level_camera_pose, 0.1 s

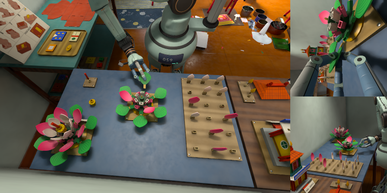R -11 583 452, 45 30 -84, 7 93 36, 1, tips 0 -9 147, 6 4 145, -7 4 145. Base. Camera 652, -1 86 51, 100 1 0
R497646363545530416507593536001t500500500i500500500m500500500 B500500500

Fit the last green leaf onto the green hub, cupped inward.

R496647363545529416507593536000t500513493i497492497m503493497
